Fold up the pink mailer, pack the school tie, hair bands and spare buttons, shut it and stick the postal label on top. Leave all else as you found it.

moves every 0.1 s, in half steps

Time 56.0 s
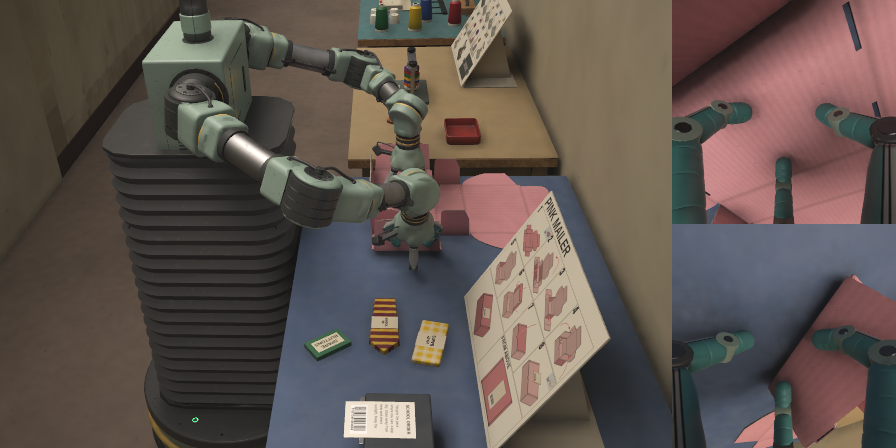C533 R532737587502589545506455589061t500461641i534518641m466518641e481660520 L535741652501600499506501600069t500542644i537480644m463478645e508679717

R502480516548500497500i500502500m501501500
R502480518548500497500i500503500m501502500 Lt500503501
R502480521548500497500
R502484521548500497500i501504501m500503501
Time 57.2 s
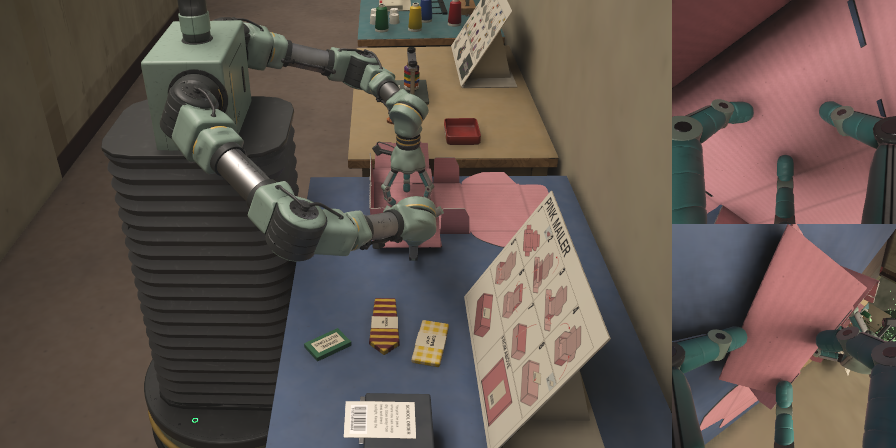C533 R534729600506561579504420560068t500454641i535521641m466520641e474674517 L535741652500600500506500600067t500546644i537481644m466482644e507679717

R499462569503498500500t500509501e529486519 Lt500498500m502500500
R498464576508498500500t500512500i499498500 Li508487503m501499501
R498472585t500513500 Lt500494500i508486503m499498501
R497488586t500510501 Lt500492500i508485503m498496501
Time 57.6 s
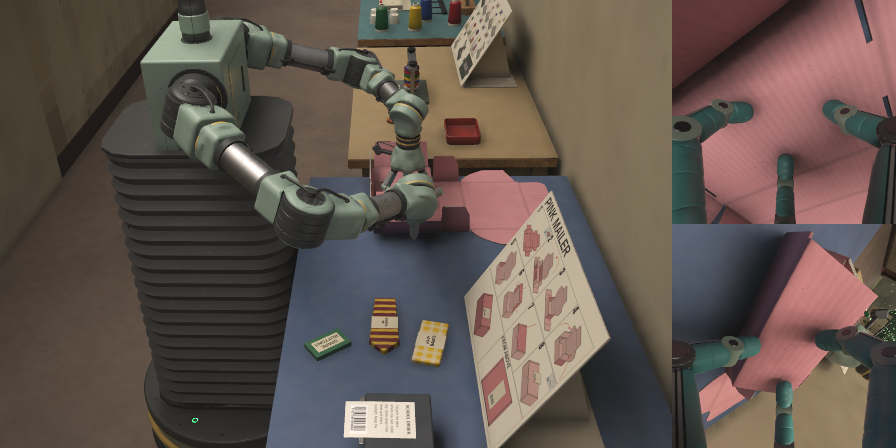C533 R534722609506560580503420560058t500469638i534520641m466520641e478669519 L535741653500600500506500600068t500548644i537481644m467483643e507679717

R497512569i499498500 Lt500490500m497495501
R502514533503500500500t500499502 Lt500490500i508486502
R500512508t500498502 Lt500491500i508488502m496497501
R500508500500500500500t500496501 Li508489503m495498502
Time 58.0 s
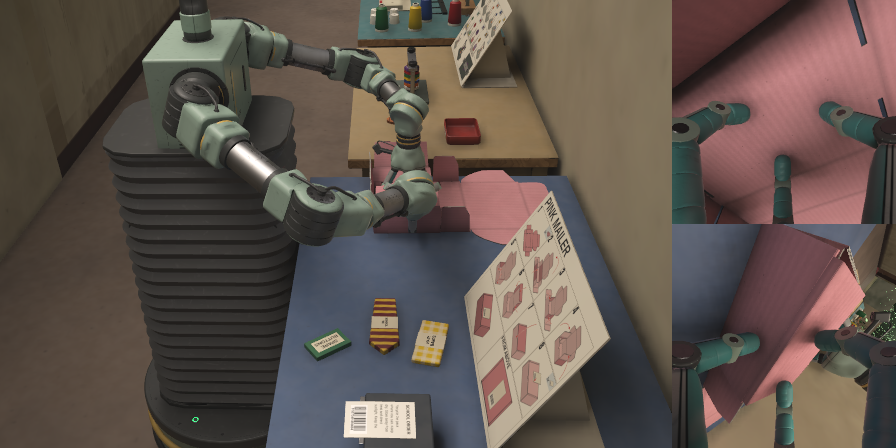C533 R535724616505559581503419559059t500466642i534520641m466520641e481672523 L535741654500600500505500600068t500545645i537478644m468480643e508678717

Rt500496500m500499499 Lt500491500m494498502
Rt500496500 Lt500490500i508489503m493497502
Rt500498499 Lt500489499
Lm492497502
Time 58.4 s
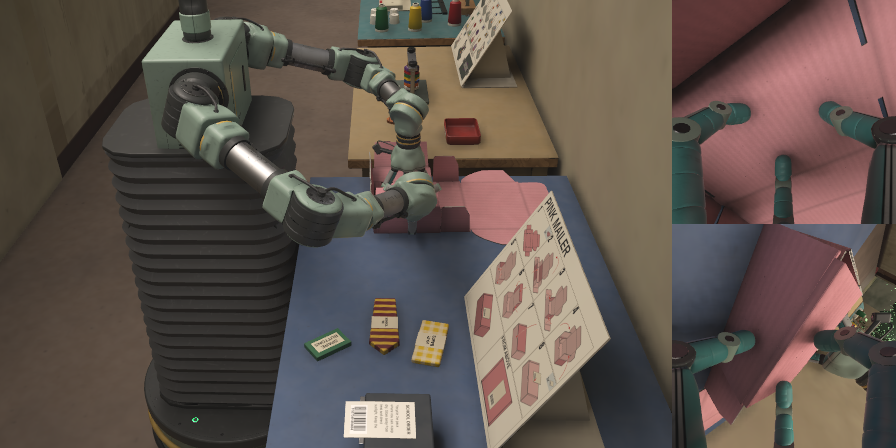C533 R534725616505559581504419559061t500462641i533520641m466519640e481673523 L535741653500600500506500600067t500544645i537478644m467480644e508678717

L500500500500500500500t500488499m492497502
Li508489503m491496502
Ri500498500 Lt500497500m491495502
Rm499500501 L497502500t500506500i505494501
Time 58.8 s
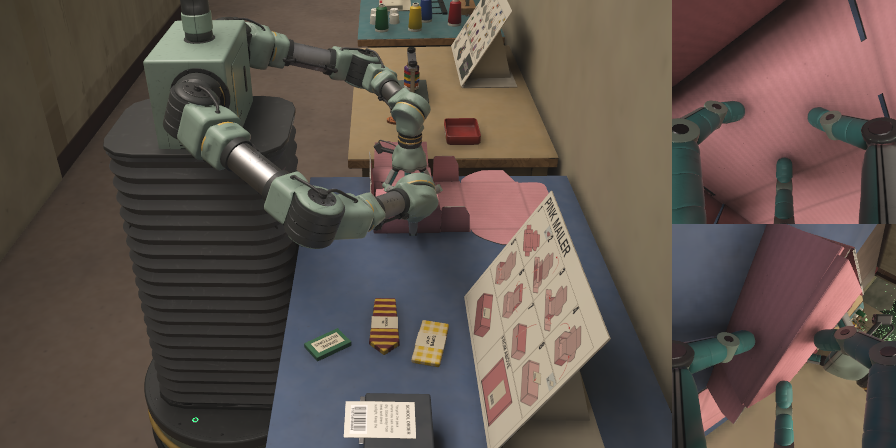C533 R535725616505559581504419559061t500462641i534520641m467519640e481673523 L536741653499600500506500600069t500534644i541473646m461478645e508678717

Ri500498499 Lt500508500i503496500
Li502497500m498499500
L499496501500500500500i501499500m499499500
Li500500499m501500499
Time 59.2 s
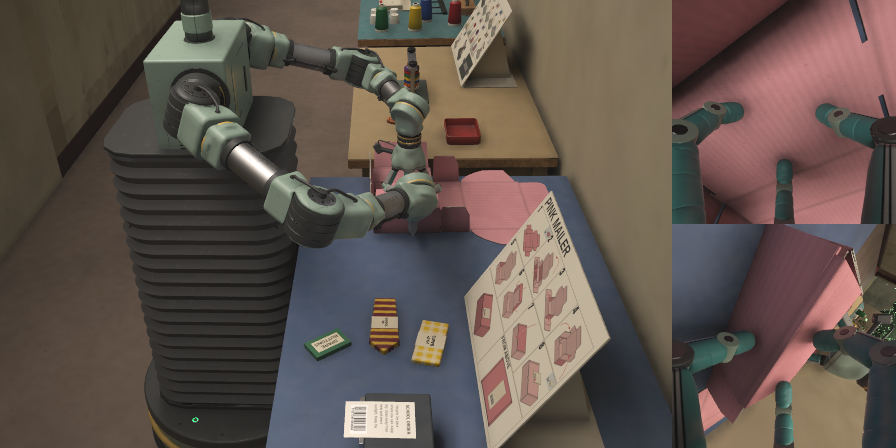C533 R535725616505559581504419559061t500462641i533519640m466520641e481672523 L536741653499600500506500600076t500542644i541472646m459477645e508678717

Ri501500501 Li499501499
Rm501500500 Li497505499m503501499
R499496501497500500500t500496504i503502505m498502504 Lt500503503i499504502m501500502
R501492496487496502500i504502505m498501503 Li499503501
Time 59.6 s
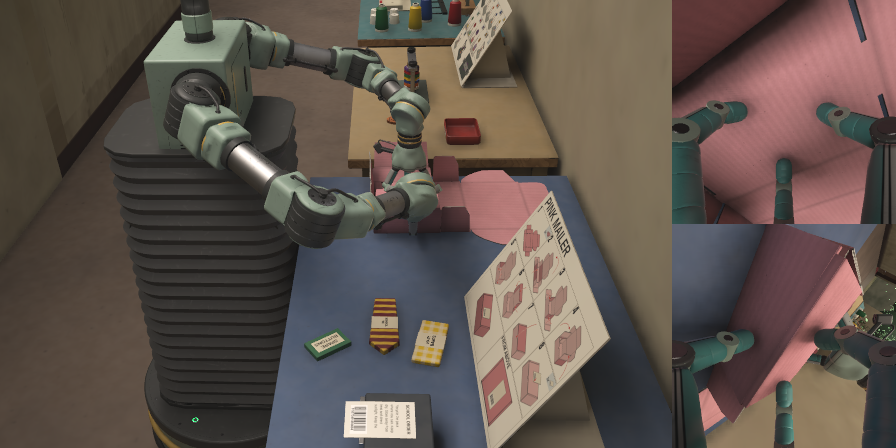C533 R535725615505559580504419559066t500459643i535520643m465521643e481672523 L536741653499600500506500600074t500544646i539476646m461477646e508678717

R504492482483494500500i504502504m498501502 Li500502501
R504500462489496500500i502500502 Lt500501500
R501508439494498500500
R496506421492500500500 Lm500501500
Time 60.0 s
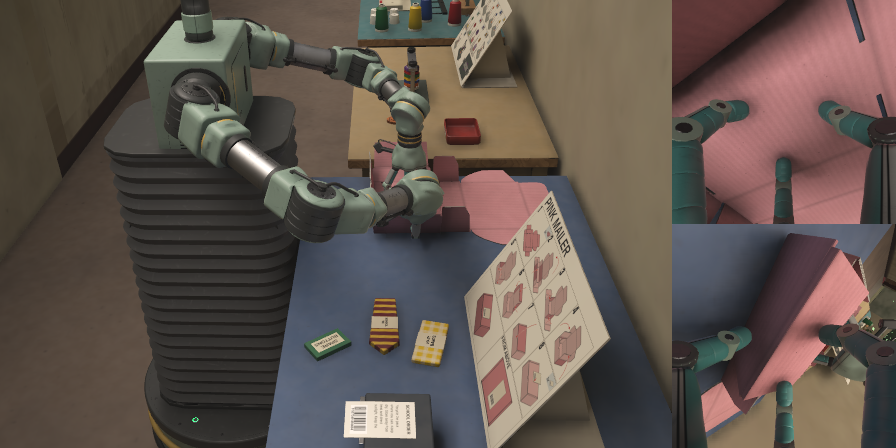C533 R536725609503564577503423564070t500457645i539523646m464521644e481669522 L536740653499600500506500600075t500545647i539478646m461477647e508678717

R493488421479500499500i498498500 L496494499499500499500
R488456441465500499500 L493482499
R481426471456500502500i497498499 L491460497
R480414495451500502500 L493434499499500499500
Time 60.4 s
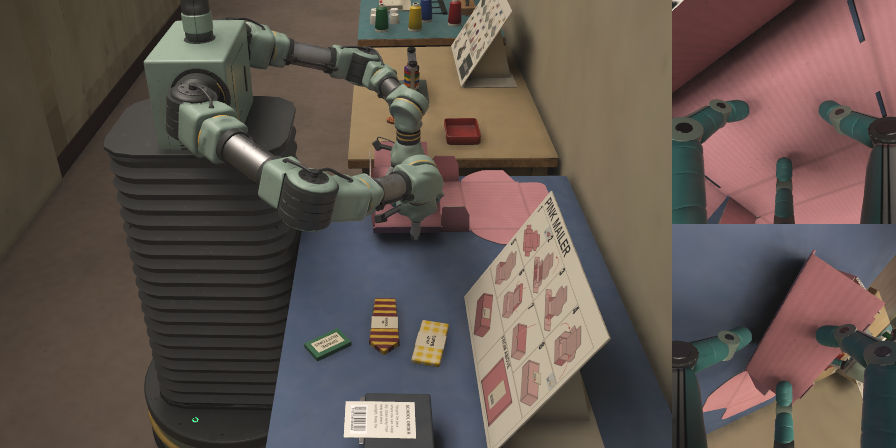C533 R534719598502577563503437577068t500457645i537520645m464521644e479660517 L535737653500600500506500600074t500545646i539478647m461478647e508677718

R482418510451500502500i499500499 L494414500
R486432523451500502500 L496402501
R490444535451500502500 L489410509500504500500
R493454547451500502500 L465438524500518500500
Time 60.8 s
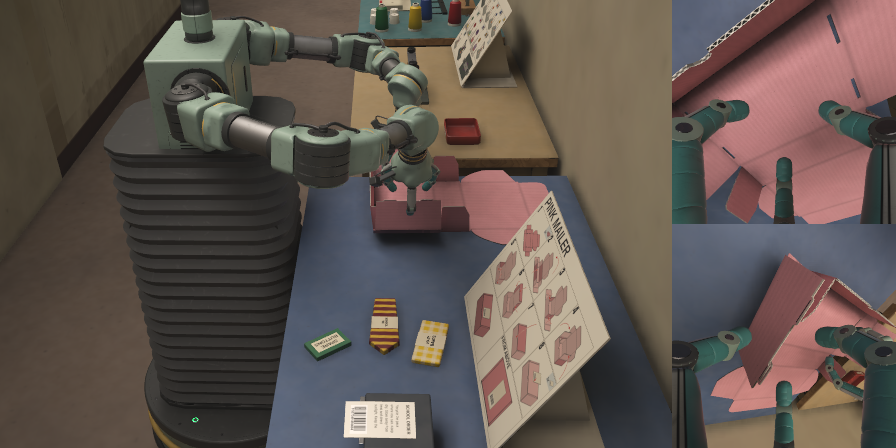C533 R532708601501592539504461592068t500457645i536520645m464521644e485643523 L534722653501600499507501600074t500545646i539478647m461478647e510668719

R495460557449500501500 L440468545500532497500
R497464569451500502500 L423488556501542496500
R498470585452498501500 L419494560501544496500
R498478608459500502500 L417494559503544497500
